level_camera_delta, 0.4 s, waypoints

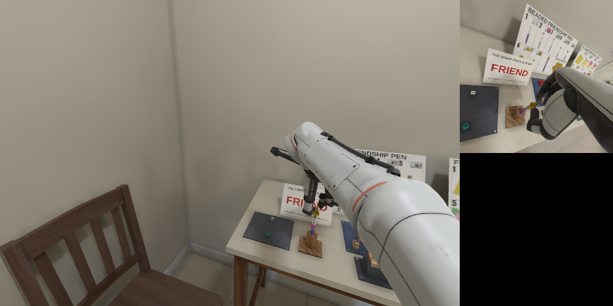R 284 388 548, 0 100 0, 83 -1 56, 13, tips 24 42 155, 25 91 157, 9 62 105, -14 57 93, -30 56 83. Base. Camera 540, 0 32 95, 100 0 0

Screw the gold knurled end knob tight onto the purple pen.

R499454494511483495505t500497500i500503500m500500500r500500502l500499502 B500500500
